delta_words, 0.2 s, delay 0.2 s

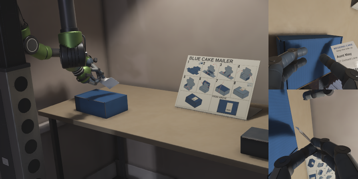R -211 441 1897, 67 34 66, 21 -94 26, 0, tips 0 -3 144, 12 4 146, -12 3 144. L -251 483 2033, 46 83 -32, 57 -56 -60, 24, tips 0 21 146, 12 -20 146, -12 -20 146. Base. Camera 1423, -2 26 96, 100 7 0

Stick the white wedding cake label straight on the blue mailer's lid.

R left 30 down 20 away 20 tipaway 3 ccw 2 tipright 1t500508496i500487493m500493496 L right 0 open 1t500500500i500500500m500500500 B500500500
